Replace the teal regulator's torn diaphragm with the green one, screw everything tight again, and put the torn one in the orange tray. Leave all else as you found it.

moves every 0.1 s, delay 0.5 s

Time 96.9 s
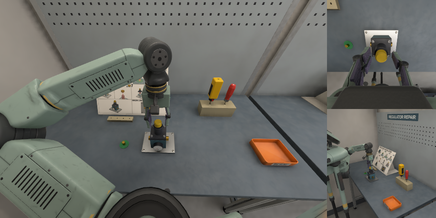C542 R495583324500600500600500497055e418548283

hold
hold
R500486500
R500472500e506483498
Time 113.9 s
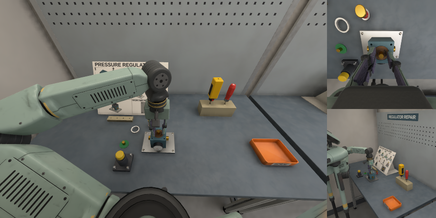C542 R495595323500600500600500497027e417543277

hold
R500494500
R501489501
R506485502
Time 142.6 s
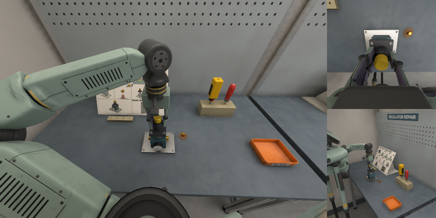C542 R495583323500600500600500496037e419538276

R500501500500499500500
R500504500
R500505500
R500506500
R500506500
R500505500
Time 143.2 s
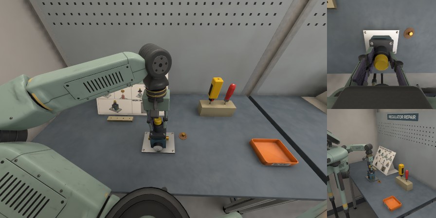C542 R495585323500600500600500496037e419540277

R500504500
R500503500
hold
hold
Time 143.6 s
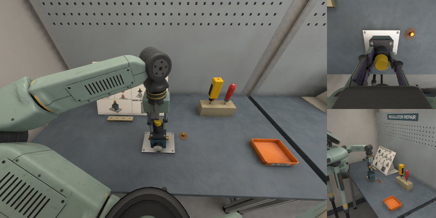C542 R495587323500600500600500497037e418540277

R500500500500500500519
hold
hold
hold
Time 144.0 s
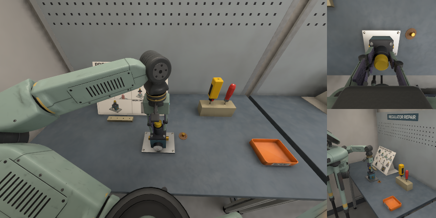C542 R495589323500600500600500497037e418541277

hold
hold
hold
hold
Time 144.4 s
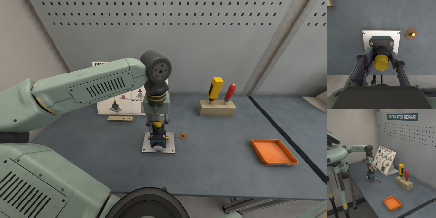C542 R495589323500600500600500497047e418541277

R500488500
R500476500
R501466500e507485497
R501466501500500500519e509483498
R506471507
R512481515499500498500
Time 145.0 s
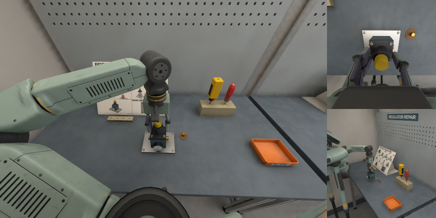C542 R495588323500600500600500497056e418541277

R522494528498500496500e514508538
R531503539498500494500e519514549
R535508544498499494500
R537508545499499494500
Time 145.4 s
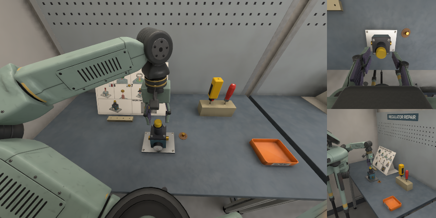C542 R495575324500600500600500497057e420536276

R537509544499499494500
R536511545499499493500
R536513546499499493500
R536514545499500493500
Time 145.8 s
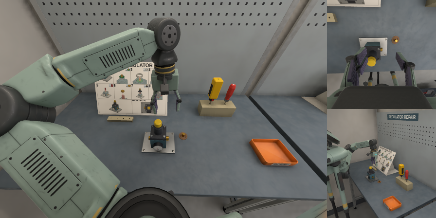C542 R505573336507600497600493497075e427537289

R536516544499500493500
R535518544499499493500
R534519543499499493500
R535520543500499493500
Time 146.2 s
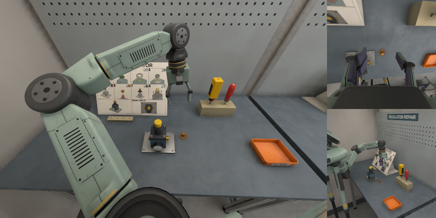C542 R520577355515599494599485499075e438540306

R537521541499499493500
R539520536499499494500
R537517521500499496500
R533514508e522506507
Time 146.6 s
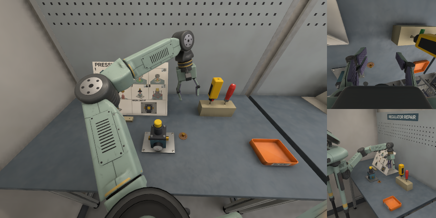C542 R535583373524597491597475500075e452547320

R519508501e510500502
hold
hold
hold
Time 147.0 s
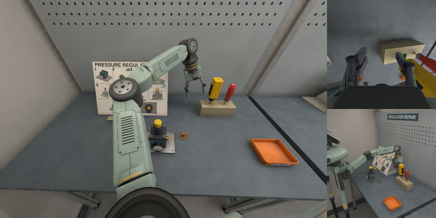C542 R550591388533594488594467501075e469555329

R500500495
R500500491
R499499489
R500499490
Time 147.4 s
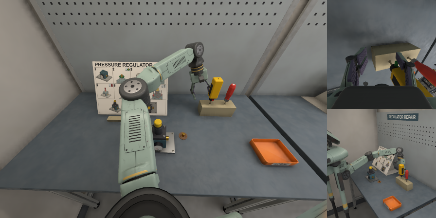C542 R557594389534594489594466501075e476556332

R500500494
hold
R500500500
hold
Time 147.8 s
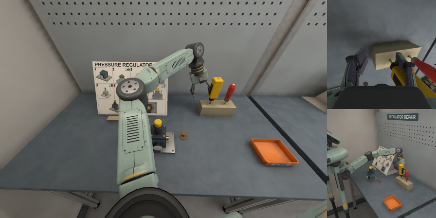C542 R557594387534594489594466501075e474556331

R499499500500500500505
R494494504
R490488508500497501500
R489485505500486504500
R491485499499475507500
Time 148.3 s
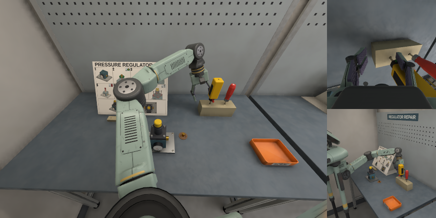C542 R557593385534594489594466501075e472555330

R492485494499468510500
R492485493498467510500e499477491
R493486492498467510500e502484494
R494486492499467510500e506492499
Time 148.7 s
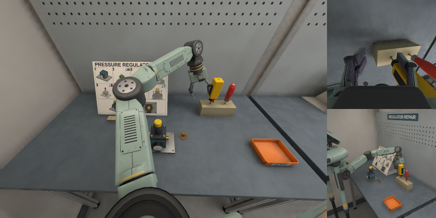C542 R554590386533594490594467505080e472554330

R497489492499467510500e511490499
R500491492498467510500
R503493492497467508500
R507494491496466505500e518496503
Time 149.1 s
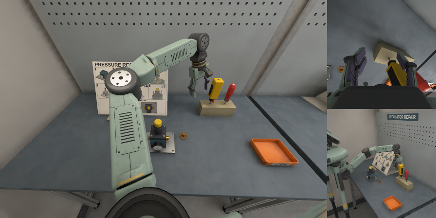C542 R550584384522597501586480547080e470545326

R512497491496466503500e517503505
R517501492496468502500
R524502493497474501500
R528501495498484501500
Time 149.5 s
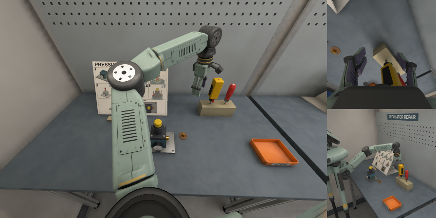C542 R549580381506600506557492582080e474540325

R531501497499492500500
R529501499
R518500500
hold
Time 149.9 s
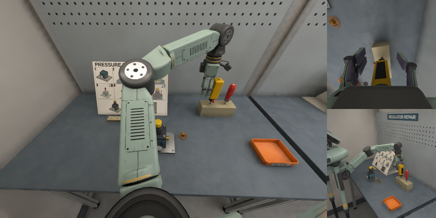C542 R555579377500600502513498599080e481539326

hold
hold
hold
R500500499501500500460
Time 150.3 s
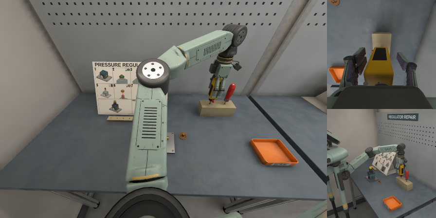C542 R567579376500600500502500600080e493539328

R499500498502499499460
R499500499502499499460
R499500499501500500460
R500500500500500500460
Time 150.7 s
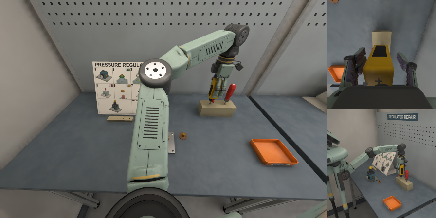C542 R568579376500600500503500600080e494539328

R500500500500500500460
R500500500500500500460
R500500500500500500490
R500500500500500500490
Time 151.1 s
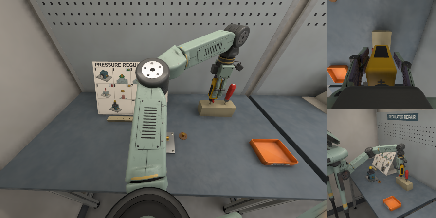C542 R567579376501600502502498600060e493539327

R500500500500500500490
hold
R500498500
R500490500
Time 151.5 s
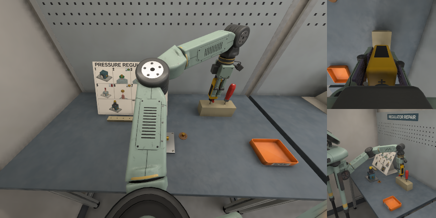C542 R567579376501600502502498600041e492539327

R500479500
R500470500
R500467500
R500468500
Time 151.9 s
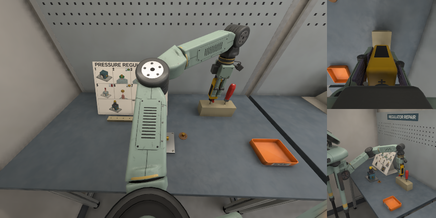C542 R567579376501600502502498600041e492539327

R499470499
R493472496
R483476491
R468484484
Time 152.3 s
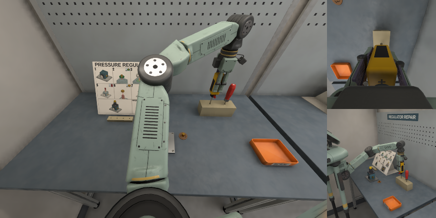C542 R567570376501600502502498600041e495536326

R457492478e449495494
R451496475499500500500e444503495
R448497474
R448496474
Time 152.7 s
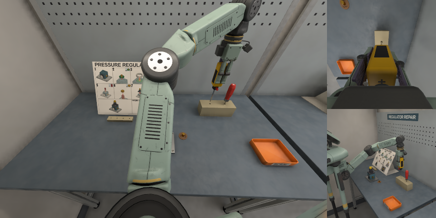C542 R566559375501600503502497600041e498531323

R449496473498500501500
R450496473
R450496474
R449496474498501500500
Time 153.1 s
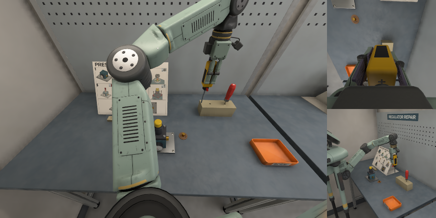C542 R548555366501600503502497600041e479529320

R449496474
R449496474e461504468
R450497474498500501500e463504465
R449497473e465507465
